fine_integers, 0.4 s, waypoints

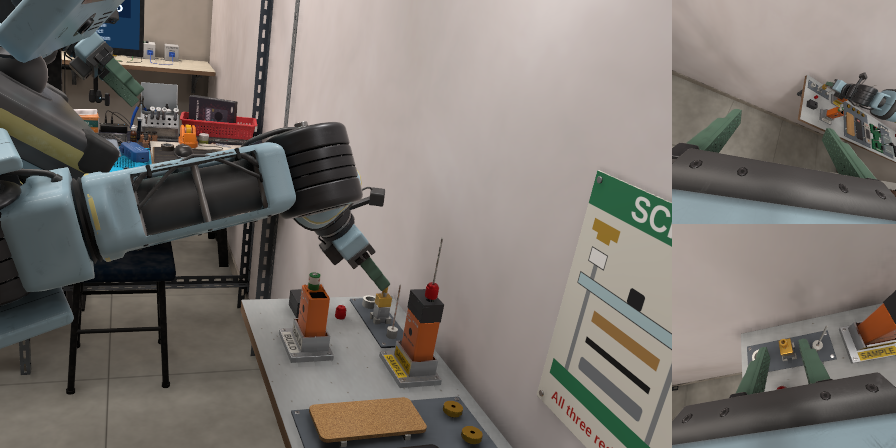R 683 -72 89, 65 -17 -74, -25 -97 1, 40. L 374 357 315, 66 -38 -65, -18 -92 35, 110. Base. Camera 37 -884 552, 52 78 -34, 85 -52 12
68298,-7182,8881,28212,-3464,10911,4038,37422,35724,31502,25367,-560,10243,11000,0,0,0

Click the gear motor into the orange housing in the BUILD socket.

70167,-7634,6885,28174,-3424,10982,4038,37421,35727,31499,25367,-563,10241,11000,-23,71,2
